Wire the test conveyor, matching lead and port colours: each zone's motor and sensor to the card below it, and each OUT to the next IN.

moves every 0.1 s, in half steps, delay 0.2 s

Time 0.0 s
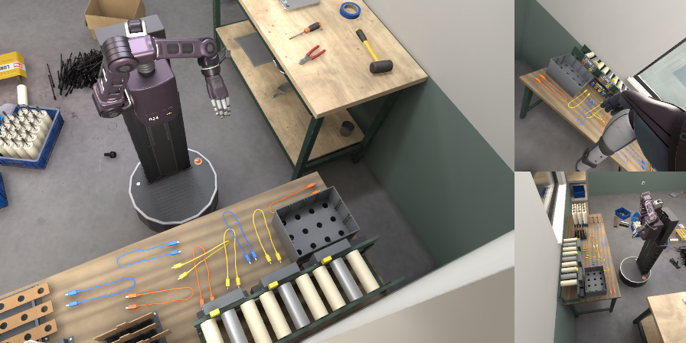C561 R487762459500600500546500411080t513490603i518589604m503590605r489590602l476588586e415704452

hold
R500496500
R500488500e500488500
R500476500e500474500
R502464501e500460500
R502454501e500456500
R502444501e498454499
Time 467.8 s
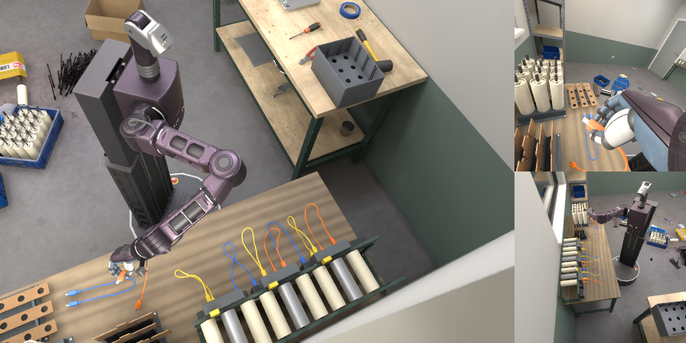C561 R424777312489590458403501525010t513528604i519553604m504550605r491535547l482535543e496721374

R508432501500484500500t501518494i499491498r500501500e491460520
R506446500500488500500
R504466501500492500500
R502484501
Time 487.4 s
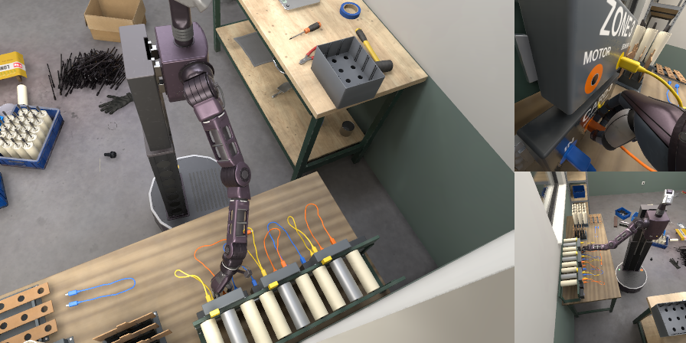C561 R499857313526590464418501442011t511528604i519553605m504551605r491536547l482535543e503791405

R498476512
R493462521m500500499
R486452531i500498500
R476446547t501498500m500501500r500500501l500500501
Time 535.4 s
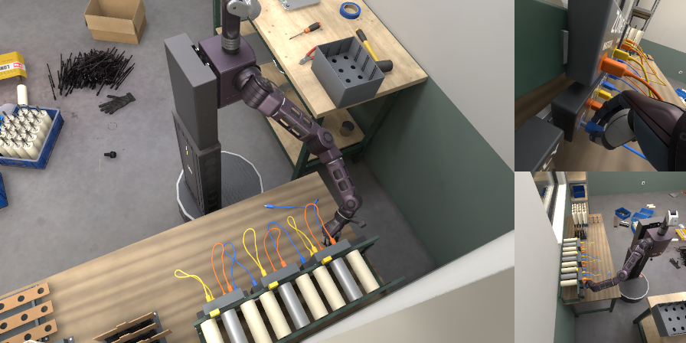C561 R602856366518592464410500457009t511527604i520549605m505549605r492536547l481535543e580793446

R511502487
R511502485
R511504485
R511500487
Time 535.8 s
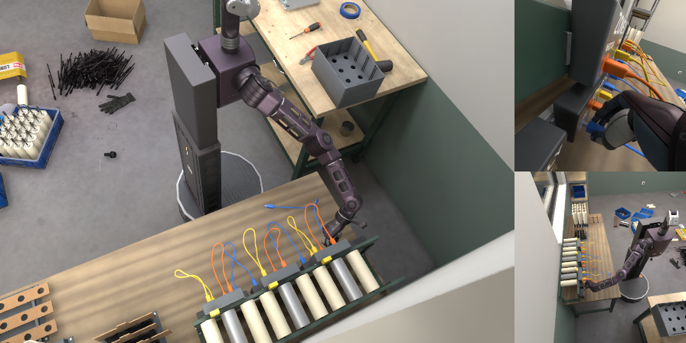C561 R602856365517592464410500457009t510527604i520549606m505549605r492536547l481535543e579793442

R509502490
R509502490
hold
hold
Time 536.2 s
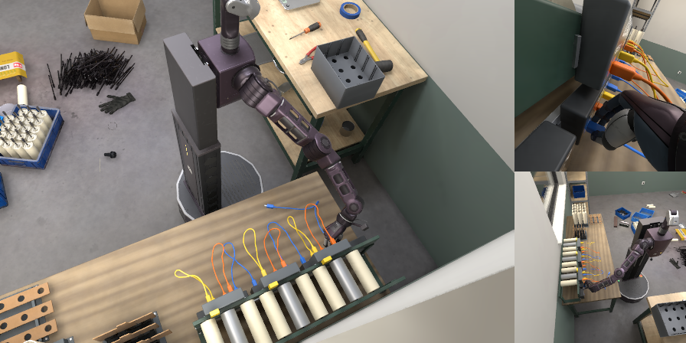C561 R603856363517592464410500457009t509528604i520549606m505550606r492536547l481535543e577792438

hold
R504502499t504514496i499492498m500492497
R500502506t501500500i500499500m500499500
Rt500498500i500502500m500502500
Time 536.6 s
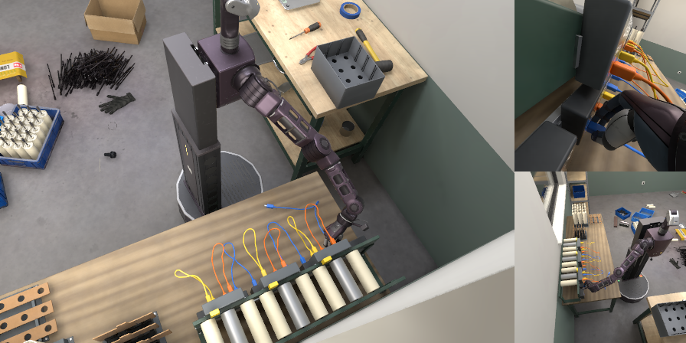C561 R603856363517592464409500458009t508528604i520549606m505550606r492536547l481535543e577792437

R503500505t499496500i500504500m500504500
R499486508t500495500i500506499m500506499r500500501l500500501
R496468518500500500500t502496500i499506499m500505499r500497503l501498504
R494452532500504500500t503498500i499503499r500498505l500499503
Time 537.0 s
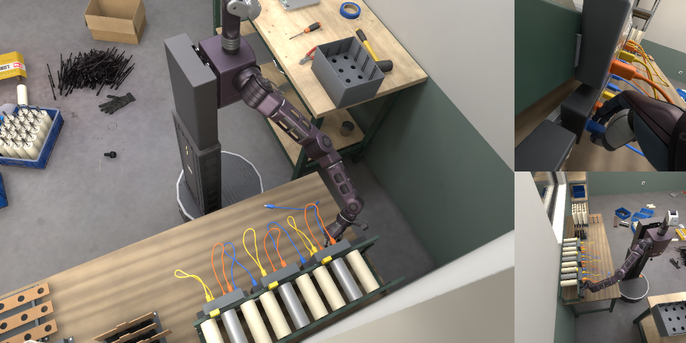C561 R604857363517592464410500457016t509525604i520553606m505554606r492536547l481535543e580792442

R493444546498508499500i500501500m500501500r500499503l501498504
R494436563498514499500t502500500i500499500m500499500r500500502l500499503
R496430577498520499500r500501503
R492428584497524501500
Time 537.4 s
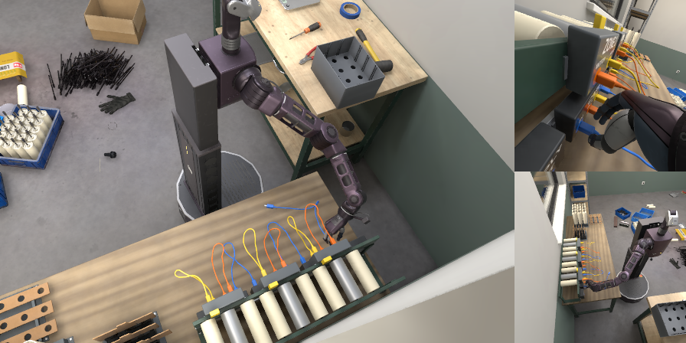C561 R603847371517591463408501460023t511522604i520557605m505557605r492534551l482533547e586787457

R483428585497530501500r500500503l501500501
R471436577498536499500l501500501
R460446565498540499500e513452544
R450460549499540502500e513446525
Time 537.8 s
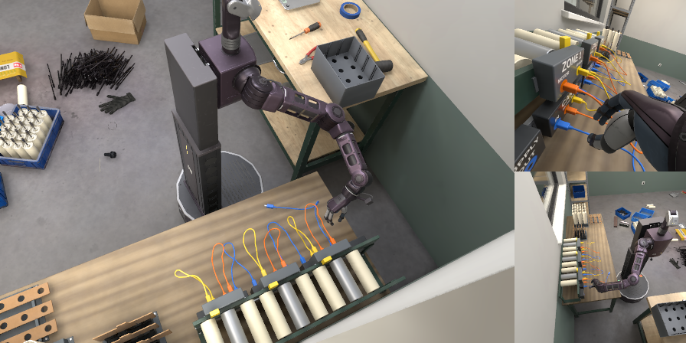C561 R601834385511591460403500474022t512522604i520556605m505556605r492535554l482533549e590781469

R445470539499540502500e514440509
R443476534499542502500e511444497
R446478531500540500500e510440495
R451480526500534500500e508450488
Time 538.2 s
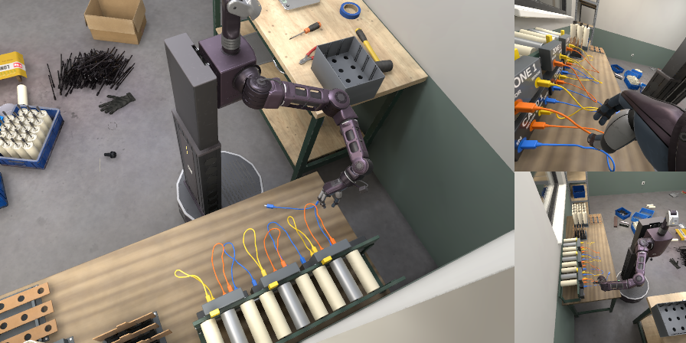C561 R591825397499590457400501505022t512522604i520556605m505556605r492534555l482533550e593767477

R459482522502528501500e505458491
R467484519501522503500e502466488
R475490513499516502500e502474488
R485494508500510500500e501484490
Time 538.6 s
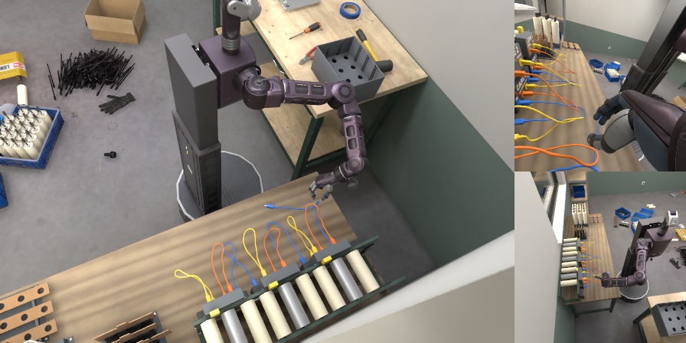C561 R582821402490591459403501525022t512522604i520556605m505556605r492534555l482533550e594759476

hold
hold
hold
hold
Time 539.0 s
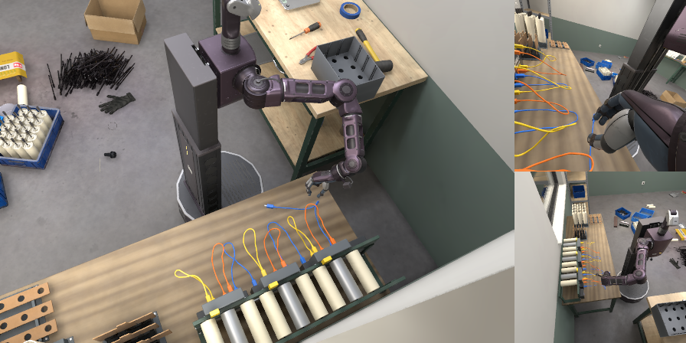C561 R579820403486591460406500533022t512522604i520556605m505556605r492534555l482533550e594755474

B503500495
B511501482
B522501464
B532501448
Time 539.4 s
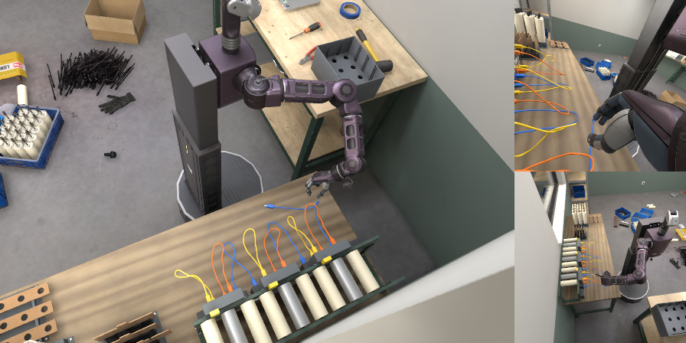C561 R578820403486591461406500534022t512522604i520556605m505556605r492534555l482533550e595755474

R505500504 B537501439
B538501437
B534501444
B527501456
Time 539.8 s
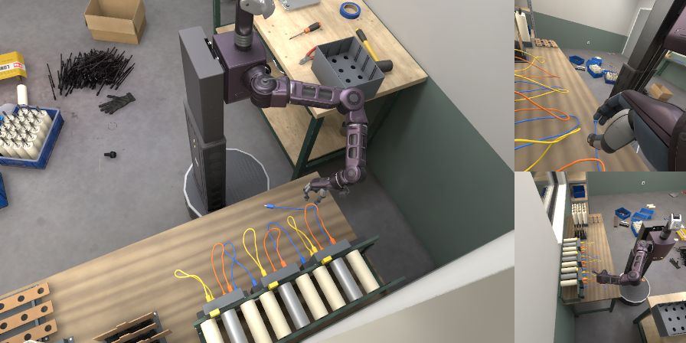C561 R575820395479591463413500549022t512522604i520556605m505556605r492534555l482533550e602755462

B515501475
hold
hold
hold
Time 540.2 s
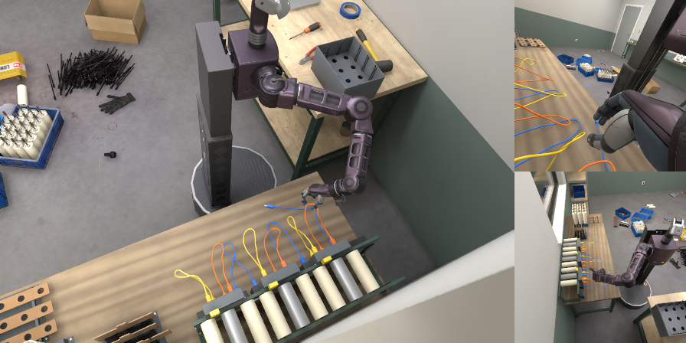C561 R573820392476591466418500557022t512522604i520556605m505556605r492534555l482533550e606755456

hold
hold
hold
hold
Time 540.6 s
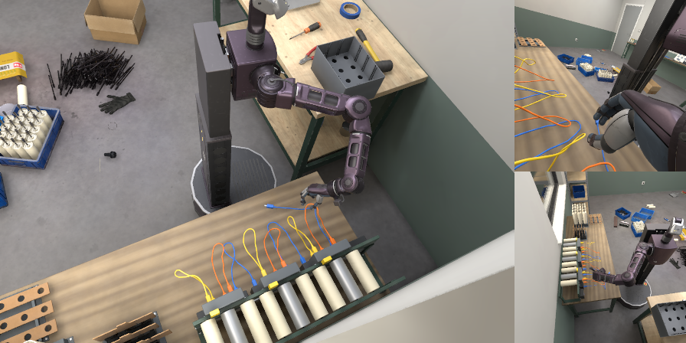C561 R572820392476591465418500557022t512522604i520556605m505556605r492534555l482533550e606755456

hold
R492502512500506500500e500490494
R488508523500514500500e498484493
R482512536500522500500e499490491
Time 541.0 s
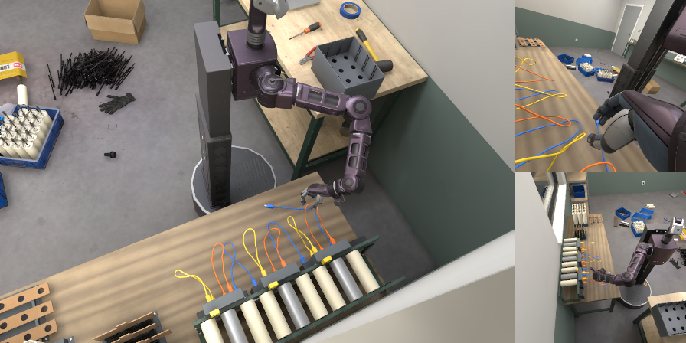C561 R572820392476591465418500557022t512522604i520556605m505556605r492534555l482533550e606755456

R478516543500528500500e498486493
R474520553500534500500e497486489
R471522556499538502500e497490489
R471528556499540502500
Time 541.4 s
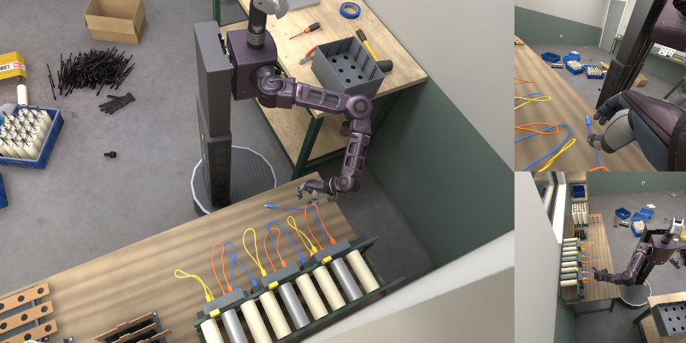C561 R568823399471591470428500569022t512522604i520556605m505556605r492534555l482533550e605752455

R471538551500540500500
R467554542500538500500
R467570529500538500500
R468586515500536500500
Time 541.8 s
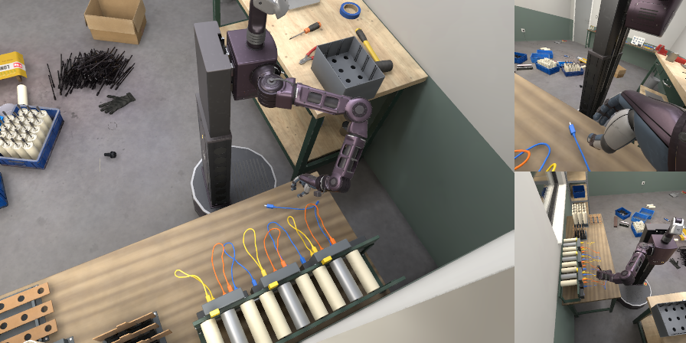C561 R562830410463590479450500587022t512522604i520556605m505556605r492534555l482533550e605752453

R469594505500534500500
R469586498500524500500
R470568496499516497500
R472550497499508497500
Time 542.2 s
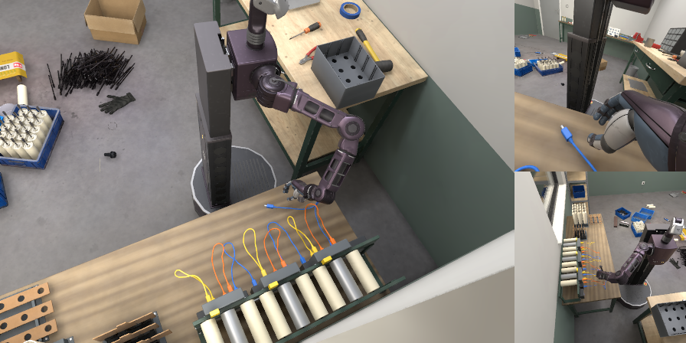C561 R556848413458590488473500596022t512522604i520556605m505556605r492534555l482533550e601764444

R475536498
R484518499
hold
hold
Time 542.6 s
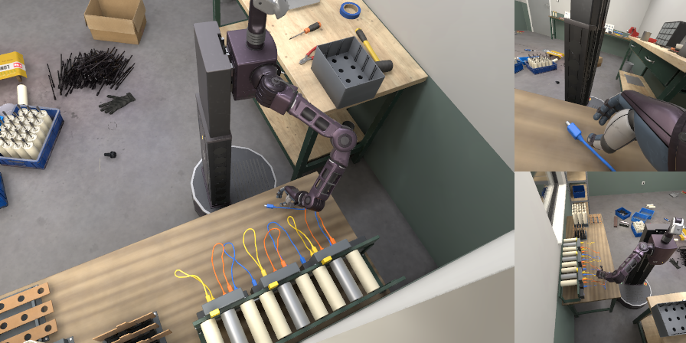C561 R551858413458590490478500597022t512522604i520556605m505556605r492534555l482533550e597773438

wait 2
R490506499t500498500i500502500m500502500
R478516495500502500500
R466524493501502498500m500502500
R463526492
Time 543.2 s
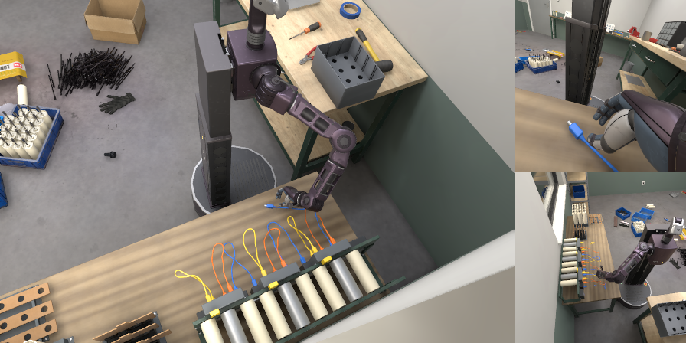C561 R550858412458590490477500597022t512522604i520557605m505557605r492534555l482533550e596774437

R468528496e482542496
R480530498e484550510
R489526501e487544513
R497518501e491530510
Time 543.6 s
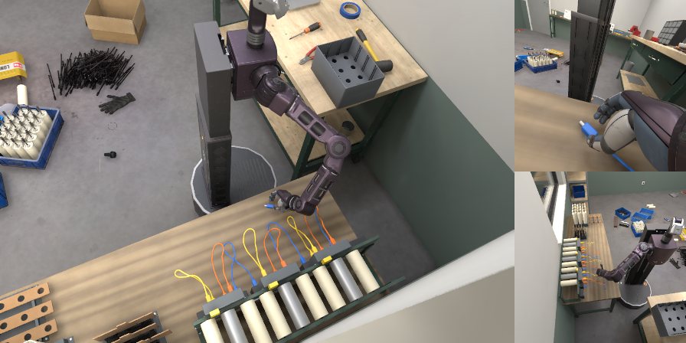C561 R543864411459591491478500598026t512520604i520558605m505558605r492534555l482533550e592780434

R499508502e494516504
Re497506501
hold
hold
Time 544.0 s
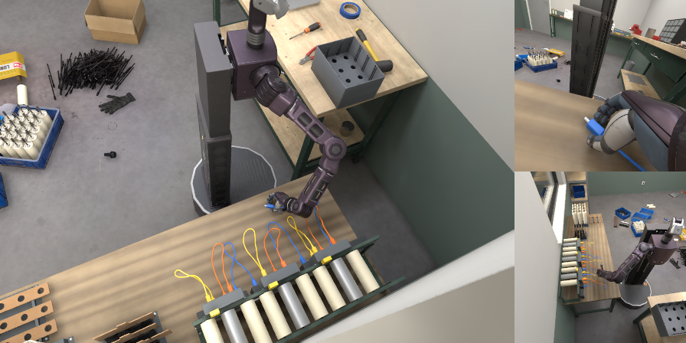C561 R542868411459591491478500598026t512520604i520558605m505558605r492534555l482533550e591787436

Rt500504500i500496500m500496500
hold
Rt500504500i500496500m500496500
Rt500503500i500496500m500496500
Rt500503500i500496500m500496500
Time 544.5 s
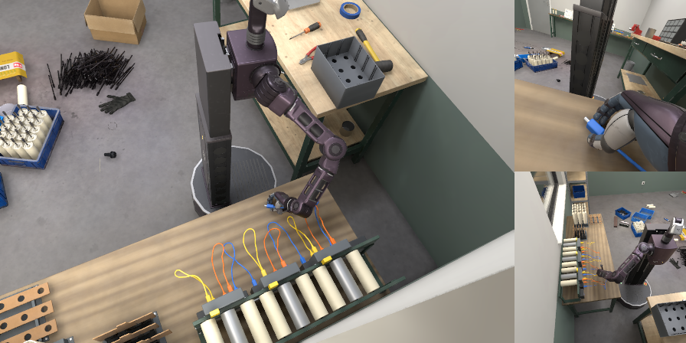C561 R542868411459591491478500598020t512523604i520556605m506556605r492534555l482533550e591787437

Rt500503500i500495500m500496500
Rt500498500i500501500m500496500
Rm500496500
Rm500495500
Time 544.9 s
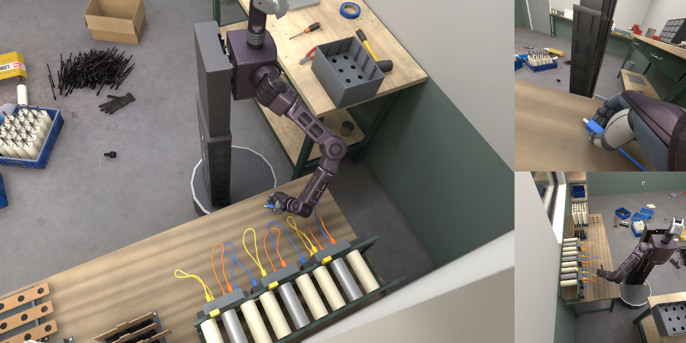C561 R542868411459591491478500598015t512525604i520553606m506551605r492534555l482533550e591787437

Rm500495500
Rt500502500i500499500m499500500
Rt501511498i499495499m499498499
Rt502519495i499491498m499495497r500500497l500500498
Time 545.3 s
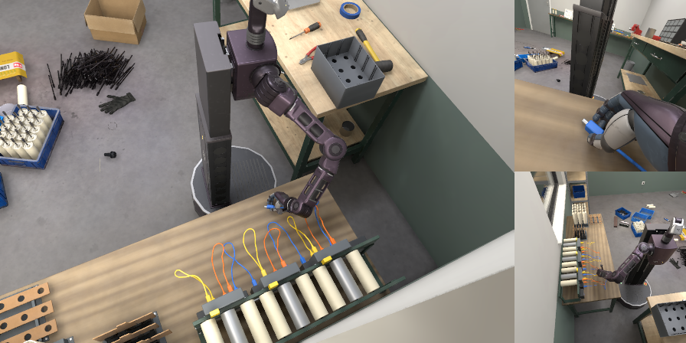C561 R542868411459591491478500598016t512522604i520554605m506547605r492534555l482533550e591787437

Rt502521492i499490496m500491495
R499492502t502519494
R499476504t500513496i499493498m499492496r500500498l501500498
R502460507500496500500r500500498
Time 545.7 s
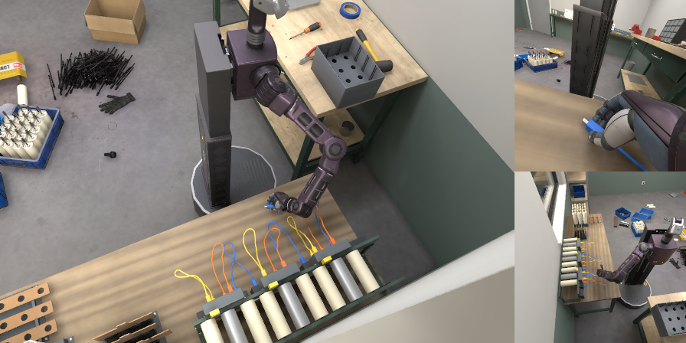C561 R542868410459591491478500598011t513526604i520551605m505548605r492534553l482533548e591787437

R510448509500488500500r500500498l501500498
R522444511499478502500r500500498l500500498
R532444511499470504500t502515496m500491496r500500498
R541446511499464504500t502517494i499492497m500490495r499500498l500500498
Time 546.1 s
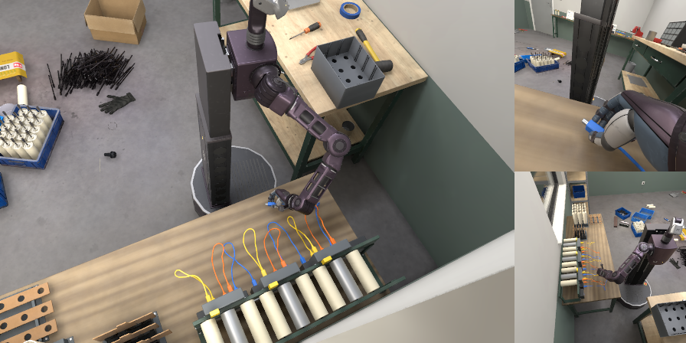C561 R543861411460591489475500597011t512526604i520551605m504548605r492534551l483533546e594781439

R542446512499460504500t502519494i499491497m500489495l500501499
R542444512499460504500t502520493r500501499l500501499
R542444512497460503500r500501499
R542444512497460503500m499489494l500501499
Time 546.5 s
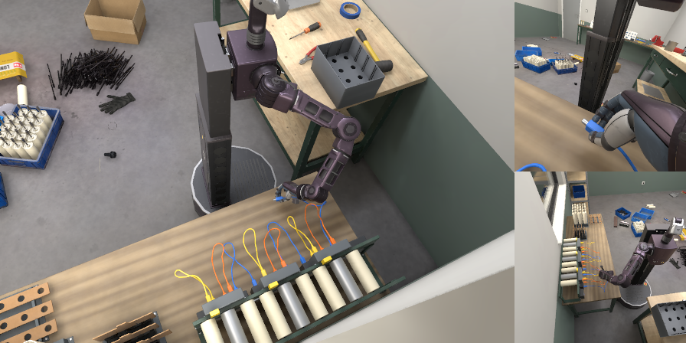C561 R552848413462590478449500586010t512526604i520550605m505547605r491534548l482533544e603771456

R541444511497460503500
R543448510499460504500
R544456508497460501500t502517494i498493497m500490495r500501499
R546466507497458501500t502514496i498494498m500492496
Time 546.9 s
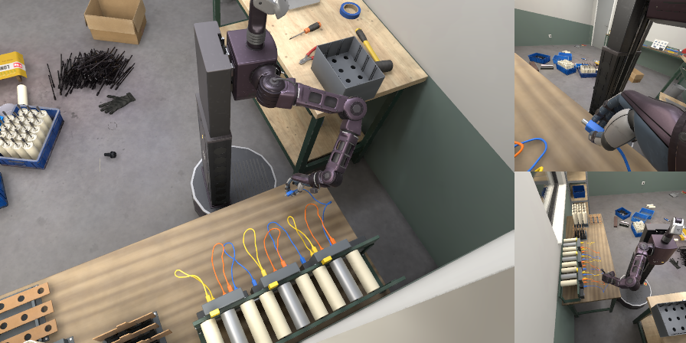C561 R560838414467589467429500571010t512526604i520550605m505547605r492535548l482534543e606765468

R549478503497458501500
R556492501499460502500
R559502498500460500500
R560510496500460500500
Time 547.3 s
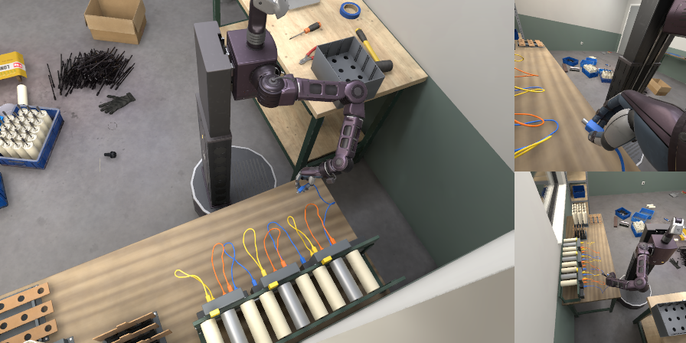C561 R571831415479588457410500544011t513525604i519551605m505547605r492536547l482535543e606760483

R561514495500460500500e495502522
R561516495500460500500e499488510
R563516495500458500500e501482504
R563516495501458498500e499492502
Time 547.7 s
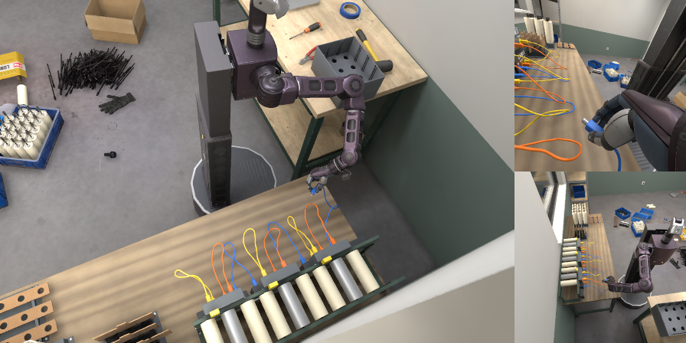C561 R583833414490588453402500521011t513525604i519551605m505547605r492536547l482535543e605761488

R563518495501460498500e501498498
R561522486501460498500t500515495e499514497
R560532469500460500500t500514495i500494498e500532487
R555540448500462500500t500515495
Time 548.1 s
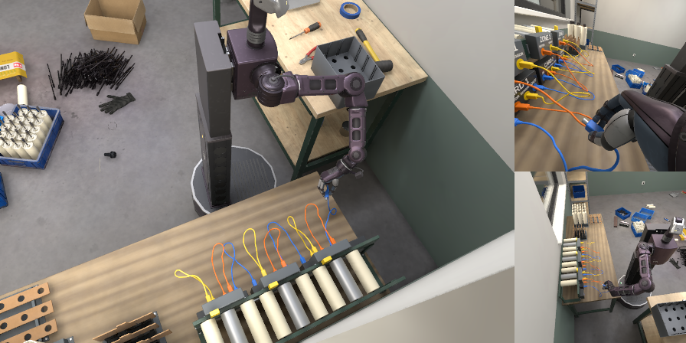C561 R597836412504588453400500492011t513525604i519551605m505547605r492536547l482535543e605759488

R546552429502468501500t501517494i499493497m499490495
R538556416504472499500t502519493i499492497
R531558411504478499500t503520493m499489494
R525550416503484499500
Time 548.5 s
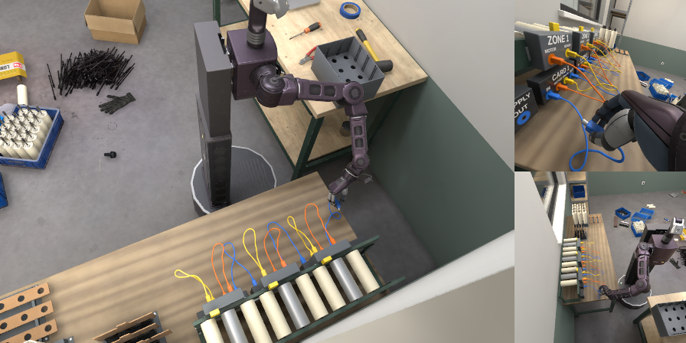C561 R609845403515588456406499467011t511526604i520550605m505548605r492536547l482535543e605768482

R523538423500488500500i498492497
R523522436500492500500
R518508451
R512500468t502517494i499493498m501490495
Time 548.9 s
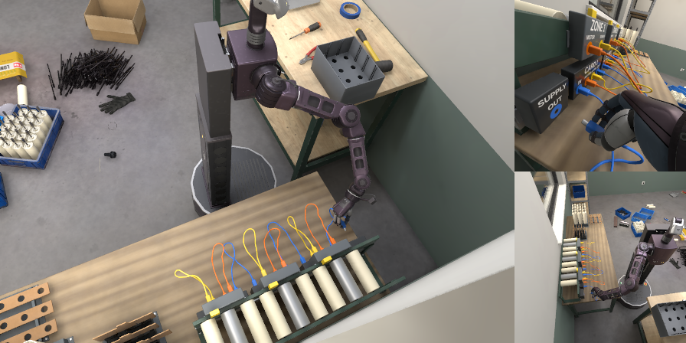C561 R615855386520589460411500455010t511526604i520550605m504547605r492536547l482535543e603779464

Rt502514496i500495499m501492496
hold
Ri499495498
hold
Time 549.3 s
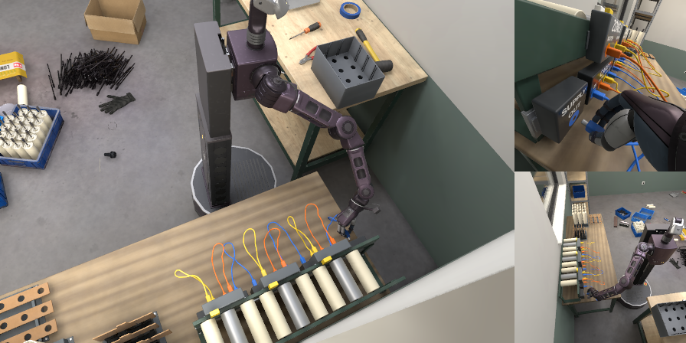C561 R618857378520590460411499454010t512526604i520550605m506548605r492536547l482535543e600782456

hold
hold
hold
R501498492504492501500
R504498482506488502500
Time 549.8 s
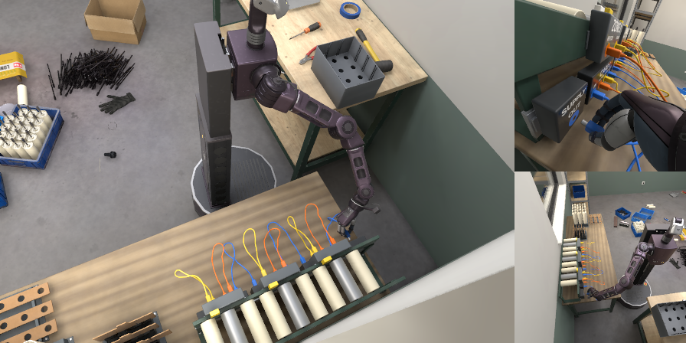C561 R618857378521589460411500453011t512525604i519550605m506548605r492536547l482535543e600782456

R504498480504490501500
R502498486
R502498492
R502498494
